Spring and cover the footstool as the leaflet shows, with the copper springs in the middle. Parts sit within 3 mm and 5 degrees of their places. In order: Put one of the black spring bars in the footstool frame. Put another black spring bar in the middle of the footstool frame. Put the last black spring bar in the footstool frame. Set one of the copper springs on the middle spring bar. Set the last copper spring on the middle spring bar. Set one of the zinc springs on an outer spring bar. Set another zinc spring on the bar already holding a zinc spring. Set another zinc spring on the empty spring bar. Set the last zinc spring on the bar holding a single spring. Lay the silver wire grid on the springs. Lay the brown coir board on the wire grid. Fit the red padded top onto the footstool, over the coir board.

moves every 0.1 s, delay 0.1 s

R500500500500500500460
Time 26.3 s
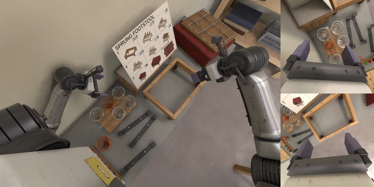C569 R569620320479593530588504547094e597599229 L455650317551584518526505404094e395647244

R496503495500498500460 L504502497500501500500
R490508488501496500460 L511505492500503500500
R483516479502493501500 L520510484499504499500
R476521472502490501500 L528513478499506499500
R471525467502489501461 L534516474499508499500e516506487
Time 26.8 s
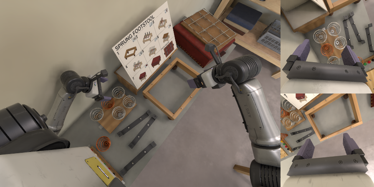C569 R563626311476592530583504556076e599605223 L463654311553583514520504402094e397648241

R468526465502488501500 L536517473499508499500e518506486
R468527463502487502500 L537517472499508499500e517506487
R469527463502487502500 L537517472499509499500e517505489
R469526464502487502500 L536517472498509499500e517505489
R469526464502488502500 L534516474498508499500e516504490
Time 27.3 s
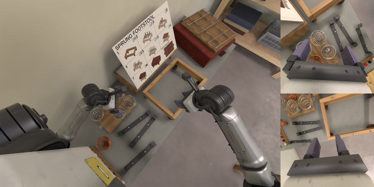C569 R545640292467590527567503574046e599617209 L483664296556583504504502400094e407651235

R468527464502488502500 L529514477499507499500e514503492
R468527463502487502500 L524511481499506499500
R468526464502487502500 L517508487499504499500
R468526464502487503500 L512505492
R469526464501488503500 L506503495500501500500
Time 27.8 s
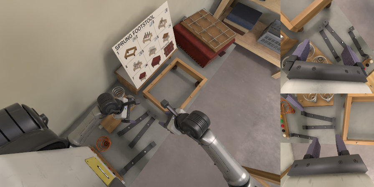C569 R528655272457588522548501588046e596627196 L495669287557582497495500400094e413652232

R469527463501488503500
R469526463501487502500
R469526463501487502500
R469526463501488503500
R468526463501488503500
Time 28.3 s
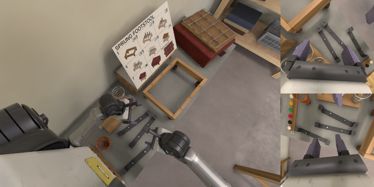C569 R511669252449585513526501596046e590634186 L496669286557582497495500400094e413652232

R469526464501488503500
R470525465501488503500
R474522468501489502500
R478518474500491502500
R484514481500494502500
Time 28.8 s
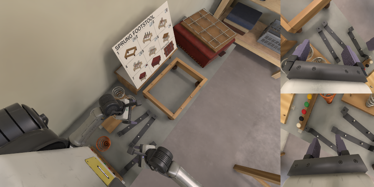C570 R496682234443582503506500600046e584640178 L496669286557582497495500400094e413652232

R489509487500496501500
R495505493500497500500
R498502497
hold
hold
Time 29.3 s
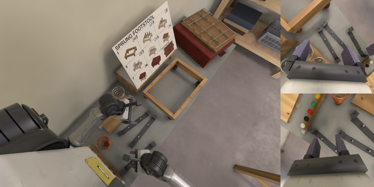C569 R493685230443582501501500600046e582641177 L496669286557582497495500400094e413652232

B500500501
B501500508
B504500520
B507500533
B509500545
B511499556
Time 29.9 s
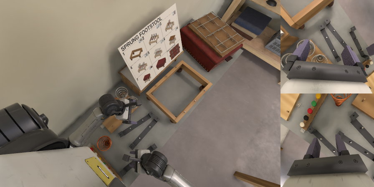C569 R493684230443582501501500600046e582641177 L496669286557582497495500400094e413652232

B512499565
B514498571
B515497574
B515497575
B514496574
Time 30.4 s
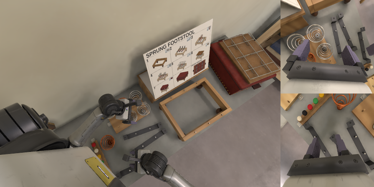C569 R493684230443582501501500600046e582641177 L496669286557582497495500400094e413652232

B512495571
B511495564
B510495555
B508496545
B505497533
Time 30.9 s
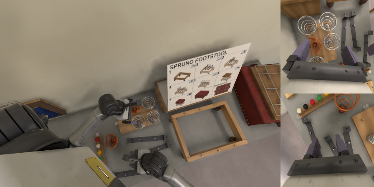C569 R493684230443582501501500600046e582641177 L496669286557582497495500400094e413652232

B503498520
B501499508
hold
hold
hold
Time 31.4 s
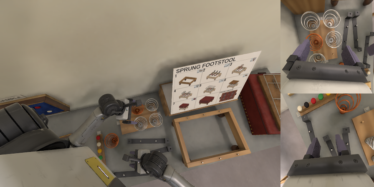C570 R493684230443582501501500600046e582641177 L496669286557582497495500400094e413652232

hold
hold
R500500498
R498501491500499500500
R496503481500498499500
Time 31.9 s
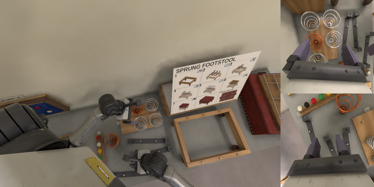C569 R493685228443582500501500600046e582641176 L496669286557582497495500400094e413652232

R494506468500497498500
R493508460500496498500
R492512458500496498500
R493517462500496498500
R495522475500497499500
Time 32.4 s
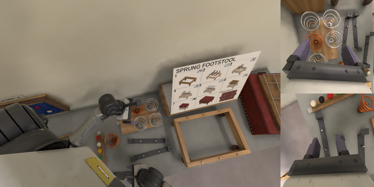C570 R489690209446584497494500600046e581641163 L496669286557582497495500400094e413652232

R498525489
R500520497
R500513500
R500507500
R500502500
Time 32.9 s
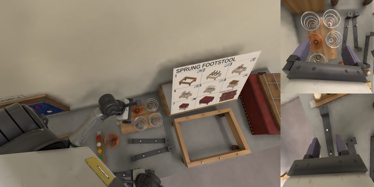C569 R489699206446584496493500600046e579642162 L496669286557582497495500400094e413652232

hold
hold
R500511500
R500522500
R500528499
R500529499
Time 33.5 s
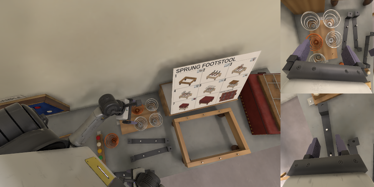C569 R489706206446584496493500600046e577643162 L496669286557582497495500400094e413652232

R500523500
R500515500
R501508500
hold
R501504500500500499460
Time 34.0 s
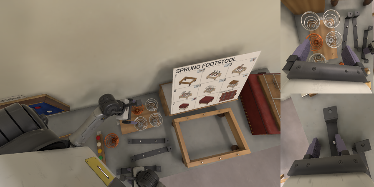C569 R489714206445584497493499600046e575645163 L496670286557582497495500400094e413652232

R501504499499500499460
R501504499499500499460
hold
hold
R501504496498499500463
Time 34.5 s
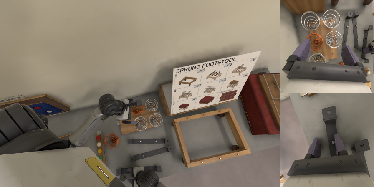C569 R489714207446584498493498600033e575645163 L496669286557582497495500400094e413652232

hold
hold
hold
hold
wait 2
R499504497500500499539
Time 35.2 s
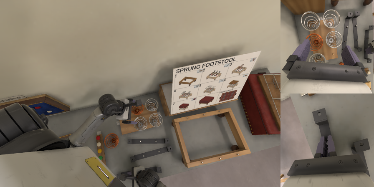C569 R489714206446584496493500600007e576644163 L496669286557582497495500400094e413652232

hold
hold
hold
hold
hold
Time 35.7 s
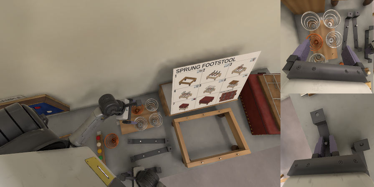C569 R489714206446584497493499600025e575645163 L496669286557582497495500400094e413652232

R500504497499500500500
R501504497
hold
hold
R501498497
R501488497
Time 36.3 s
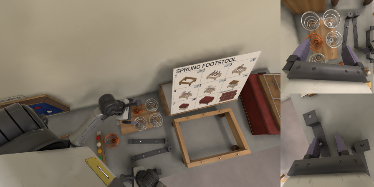C569 R489714206446584496493500600046e576644163 L496669286557582497495500400094e413652232

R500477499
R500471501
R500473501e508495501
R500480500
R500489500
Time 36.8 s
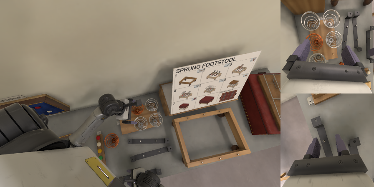C569 R489701205446584496493500600046e579642162 L496669286557582497495500400094e413652232

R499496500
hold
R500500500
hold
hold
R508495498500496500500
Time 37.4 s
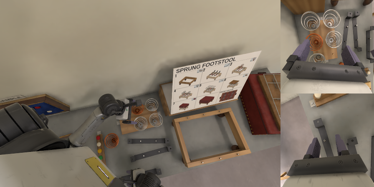C569 R489700205446584496493500600046e579642162 L496669286557582497495500400094e413652232

R517491496500492500500
R524493495500491500500
R523498494500491500500
R513505496500494500500
R504509499
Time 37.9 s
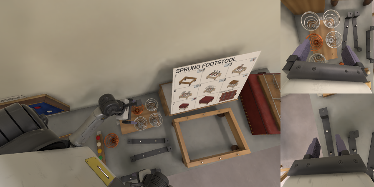C569 R499698203447584489479500598046e587636163 L496669286557582497495500400094e413652232

R500507500
R500503500
hold
hold
hold
R500511500
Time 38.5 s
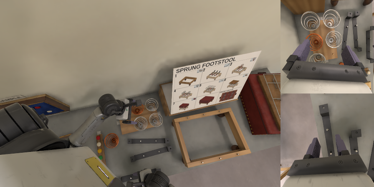C569 R499700203447584488479500598046e587636164 L496669286557582497495500400094e413652232

R501522500
R500528500
R500528500
R500523500
R501516500
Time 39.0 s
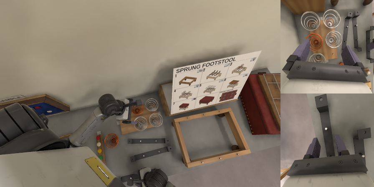C569 R499712203447584488479500598046e584639165 L496669286557582497495500400094e413652232

R501508500
hold
R500502500500500500460
R500502500500500500460
R500502500500500500460
R500502500500500500460
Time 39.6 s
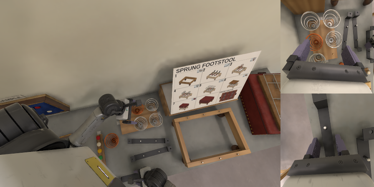C569 R499714203447584488479500598039e583640165 L496669286557582497495500400094e413652232

R500502500500500500465
hold
hold
hold
R500491500
R500478500
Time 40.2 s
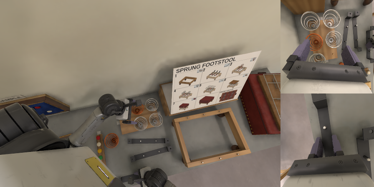C569 R499713203447584488479500598030e584639165 L496669286557582497495500400094e413652232

R501462501
R504452502500501500500
R511448506500504500500
R519450509500507500500
R529458514500510500500e524474492
